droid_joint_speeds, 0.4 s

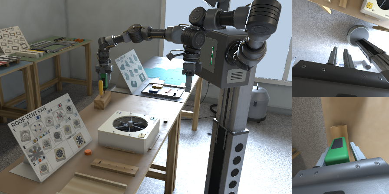R joints 87 55 -123 42 -64 24 22, 503 -679 162, 0 0 -100, -88 48 0, 60. L joints 142 46 -122 129 -75 32 -50, 404 316 454, 0 0 -100, -61 -79 0, 20. Torso joints 927. Base. Camera 1016 1317 878, -36 -85 -38, -93 38 3

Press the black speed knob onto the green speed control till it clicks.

[0.38, 0.10, -0.01, 0.17, -0.34, -0.11, -0.09, 0.46, 0.00, 0.00, 0.00, 0.00, 0.00, 0.00, 0.00, 0.82, 0.000, 0.000, 0.000, 0.000]
